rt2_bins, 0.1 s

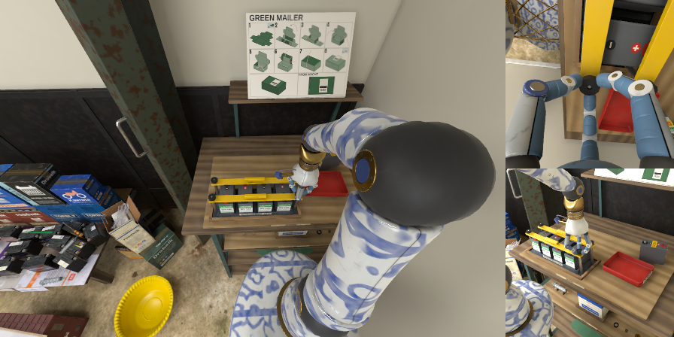R 396 -37 992, -1 0 -100, 92 -39 -1, 21, tips 0 -19 146, 16 9 145, -16 9 146. Base. Camera 19 148 1549, 67 -2 -74, -4 -100 0

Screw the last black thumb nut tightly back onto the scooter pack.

0 128 128 128 129 128 84 244 128 128 128 128 128 128 128 128 128 128 128 128
